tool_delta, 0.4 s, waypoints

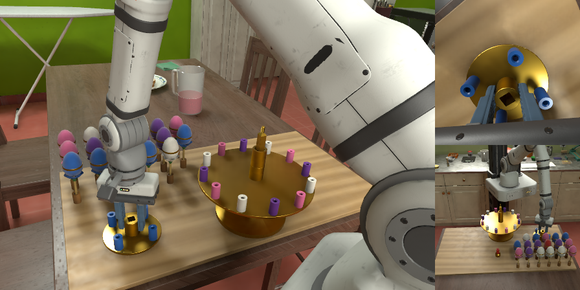R -150 494 514, 0 100 -1, -100 0 6, 30. Base. Camera 535, 3 49 87, 100 -7 0

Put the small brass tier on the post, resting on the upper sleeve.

R493482357500500500470 B500500500
